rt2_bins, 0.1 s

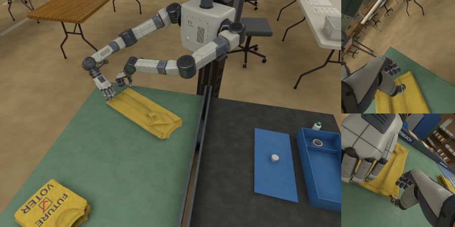R 648 -261 860, 0 8 -100, 1 100 8, 41, tips 15 18 125, 21 74 125, 4 74 125, -13 75 122, -27 77 109. L 511 -257 862, 0 4 -100, -12 99 4, 41, tips 15 -19 124, 21 -74 125, 4 -74 125, -12 -75 122, -28 -77 110. Camera 1187 727 1769, -52 -46 -71, -66 75 0

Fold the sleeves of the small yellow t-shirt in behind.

0 128 128 127 128 128 131 147 128 128 128 128 128 128 128 128 128 128 128 128 128 128 128 128 126 126 128 128 125 148 128 128 128 128 128 128 128 128 128 128 128 128 128 128 128
